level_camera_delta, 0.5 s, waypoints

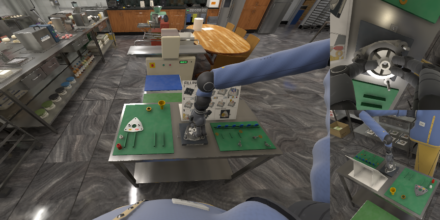R 191 655 426, 2 100 -4, 30 -5 -95, 32, tips 0 -29 159, 15 25 160, -15 26 161. Base. Camera 722, 0 73 68, 100 0 0

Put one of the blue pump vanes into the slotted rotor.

R500472500500500500499t500502500i500501500m500501500 B500500500
